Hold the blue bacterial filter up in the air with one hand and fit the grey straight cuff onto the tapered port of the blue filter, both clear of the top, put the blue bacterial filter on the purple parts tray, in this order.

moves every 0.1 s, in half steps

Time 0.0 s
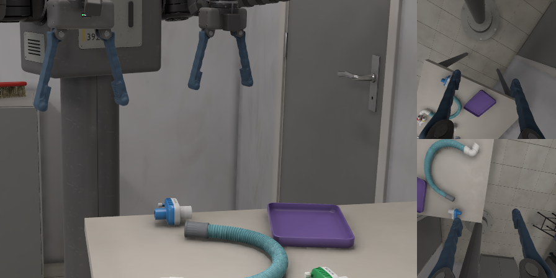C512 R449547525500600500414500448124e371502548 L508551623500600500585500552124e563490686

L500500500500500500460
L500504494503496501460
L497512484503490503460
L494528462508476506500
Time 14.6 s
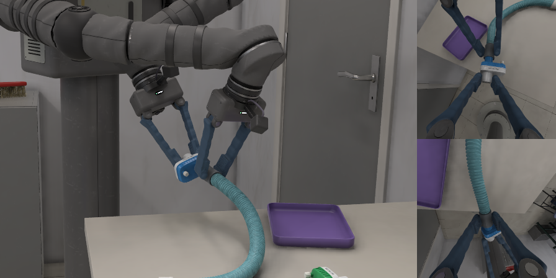C512 R502584564470592525418489444027e441520568 L492583580547582468417529453024e523488639

hold
R499498503 L501500497
R497498505
R496498508 L505500494
R495498510501500502500 L505502490
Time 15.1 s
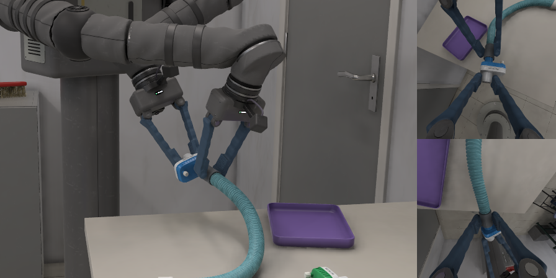C512 R502584564470592525418489444027e440520567 L492583580547582468417529453024e523488639

R494498513499498504500 L508502487
R492498513497498509500 L510502484
R492498515494498514500 L510502486
R493498517492498519500 L514502483
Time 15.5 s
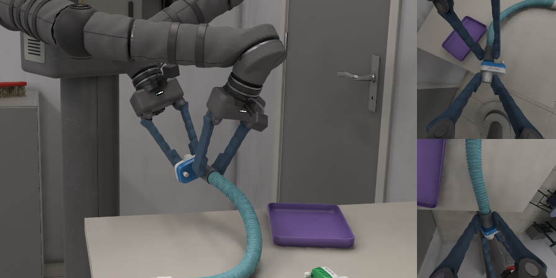C512 R501584565466592521419483444027e441519568 L493583579546583469416529453024e523488639

R493498519490496520500
R495500518492496519500 L515502481
hold
R496502514499498509500
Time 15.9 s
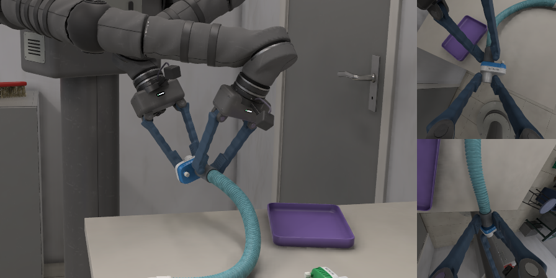C512 R501583565458589516422473444027e447516572 L493584578546583469417529453023e523489639

hold
hold
R498502513503500501500
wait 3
R499504511 L511498488
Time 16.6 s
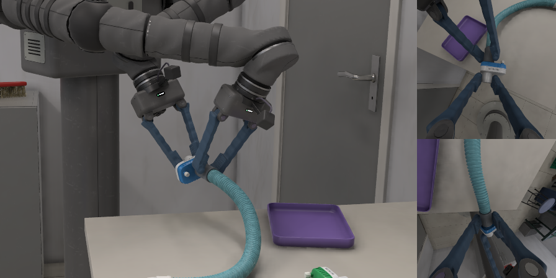C512 R501583565457589515422472444027e447516572 L493584578546583469417529453023e523489639

R501504508 L510498491
R504506505 L506498494
R504506501 L504496499
R505506496 L500496500
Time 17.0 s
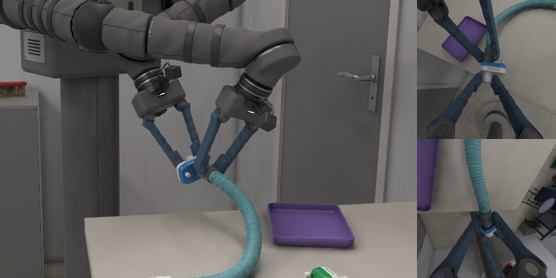C512 R501584565456589516423472443027e449516574 L494584578547583469417529453024e523489639

L499496503
R503504495
R503502495 L495498504
hold
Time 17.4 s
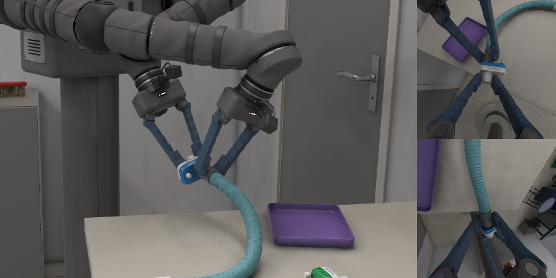C512 R502584565456588517423472443027e450517575 L494584578547582468417529453024e524489639

hold
hold
R500500500500500500500
hold
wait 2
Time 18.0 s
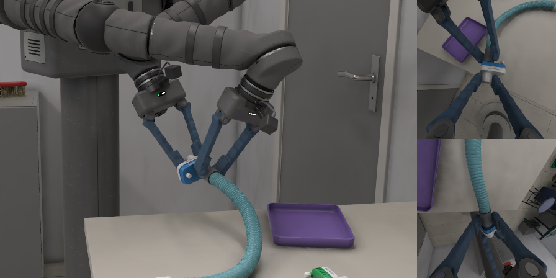C512 R501584565456588517423472443027e450517575 L494584578547582468417529453024e524489639

hold
R500500500500500500500
hold
hold
hold
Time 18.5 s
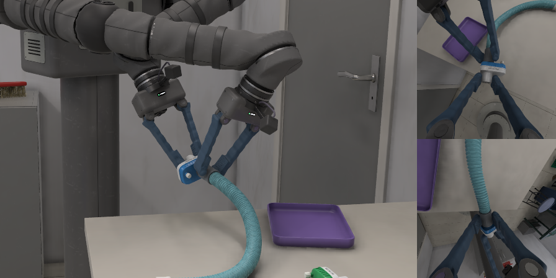C512 R501584565456588517423473443027e450517575 L494584578547582468417529453024e523489639

R500500500
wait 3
R502500499500500500514
hold
hold
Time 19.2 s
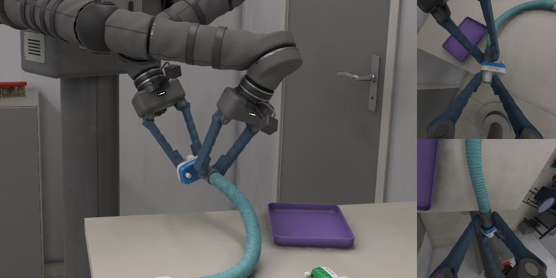C512 R501584566456588517423473442027e450517575 L494584578547582468417529453024e523489639

hold
hold
hold
hold
R503496495499500498500
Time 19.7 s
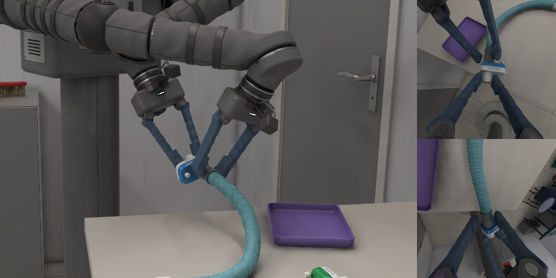C512 R502584566456588517423473443041e450517575 L493583578547582468417529453024e523488639

R506488492501502496500
R512468486506502487500
R517444482514502479500
R506428467523500472500
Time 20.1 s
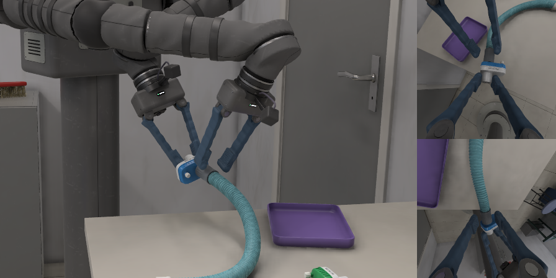C512 R503579563462590521421480442041e449515574 L493583578547582468417529453024e523488639

R486422450526500469500
R454428429523500472500
R427440416520500477500
R416452414515500482500
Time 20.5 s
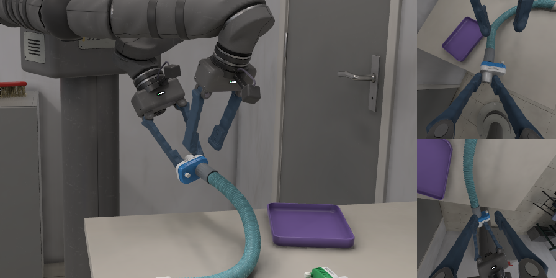C512 R497568553476592532419499441041e437510563 L493583578547582468417529453024e523488639

R414462416514500485500
R431472436512500490500
R452482454508500493500
R474490477
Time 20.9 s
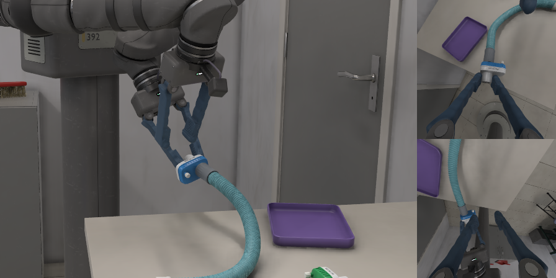C512 R486563542482591537420508441041e425508556 L493583578547582468417529453024e523488639

hold
hold
hold
hold
L514498498498500501500
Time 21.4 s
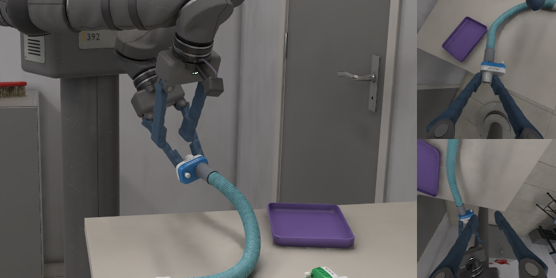C512 R485563542482591538420508441041e423508556 L493583578547582468417529453024e523488639

L530496495496498499500
L562494491490496501500
L592490485485494500500
L618488483484494501500
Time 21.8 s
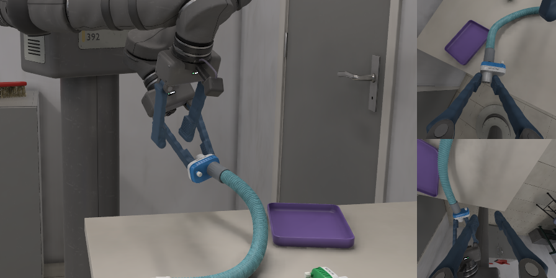C512 R485563542482591538420508441041e424508556 L501583577547581466417527451024e528488643

L634486480481492500500
L643486480480492498500
L644488477479492498500
L639498476480492498500
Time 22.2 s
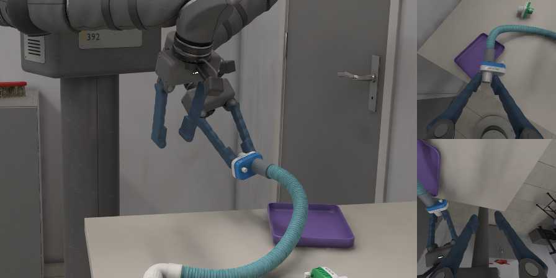C512 R485563542482591538420508441041e423508556 L519581574548578460419522445024e541489653

L629514478483492499500
L609546480487494498500
L587572483
L561578487
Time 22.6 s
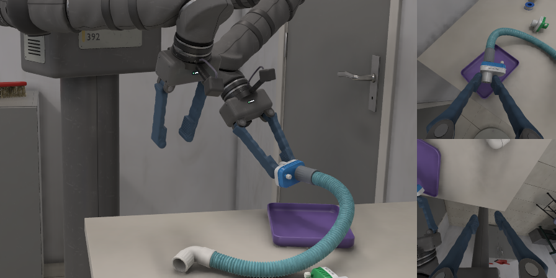C512 R485563542482591538420508441041e423508556 L541586570551574456422518440024e548496659

L537566490
L517542495
L508522498498500501500
hold
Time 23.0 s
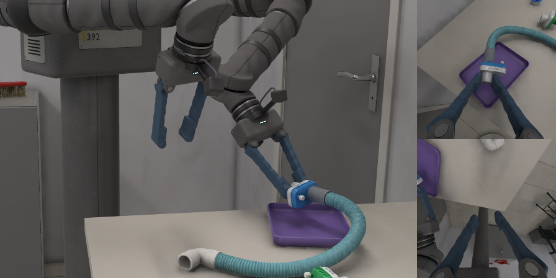C512 R485563542482591538420508441041e424508556 L546594569551573455422517440024e549503660

L500502500
hold
hold
L500506500
L500516500e496504495
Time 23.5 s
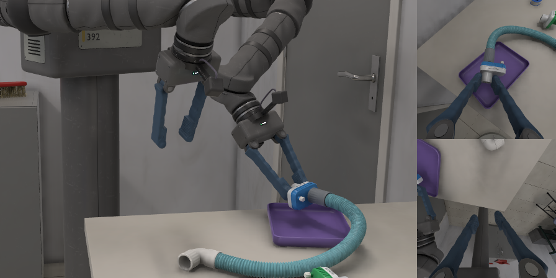C512 R485563542482591538420508441041e424508556 L546594569551574455422517440024e549503660

L500528500
L500536500
L500538500
L500534500
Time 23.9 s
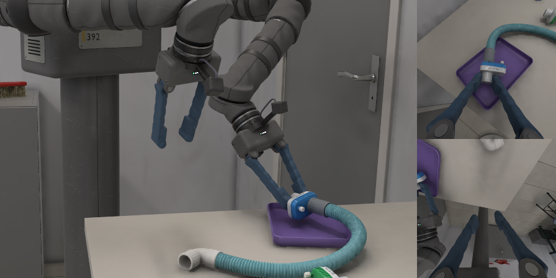C512 R485563542481591538420508441041e424508556 L546600569551574455422517440024e548506659

L498524501
L500514500
hold
hold
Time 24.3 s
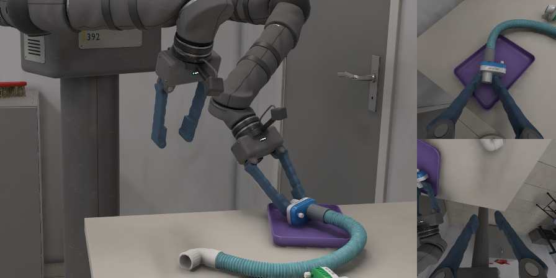C512 R485563542482591538420508441041e424508556 L546603569551573455422517440024e548508658

hold
hold
L500502500500500500517
hold
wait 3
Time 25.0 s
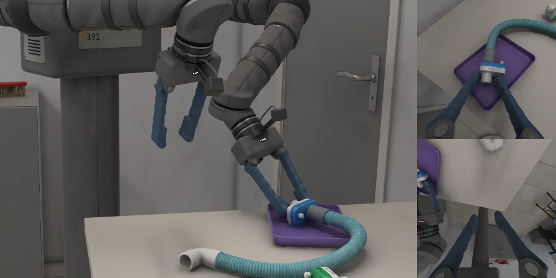C512 R485563542482591538420508441041e424508556 L546603569551573455422517440041e548508658

hold
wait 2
L497494503
L490484509
L478460522
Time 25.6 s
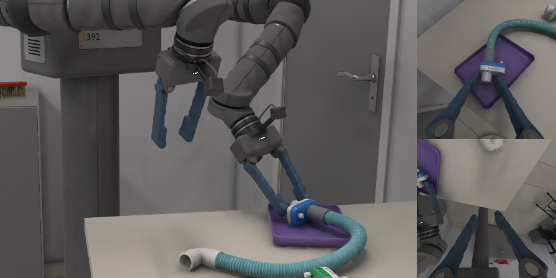C512 R485563542482591538420508441041e424508556 L545602570551573455422517440041e548508658

L461430536
L451398543
L446372547e504394518
L455374542
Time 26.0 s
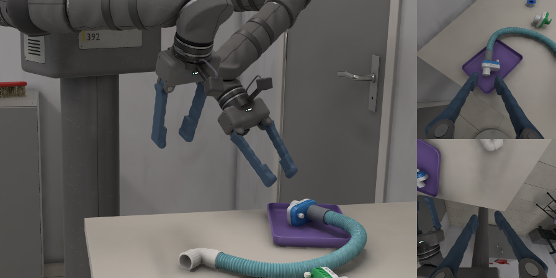C512 R485563542482591538420508441041e424508556 L539589575550573454422517440041e550497661

L467400529
L481436519
hold
hold
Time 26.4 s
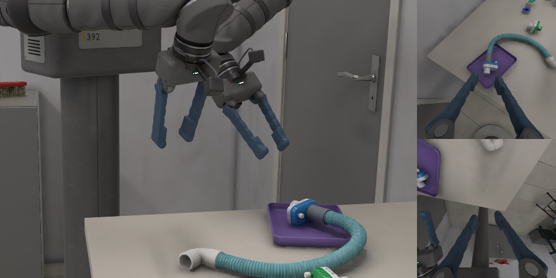C512 R485563542482591538420508441041e424508556 L534576579551573455422517440041e550487663

hold
hold
hold
hold
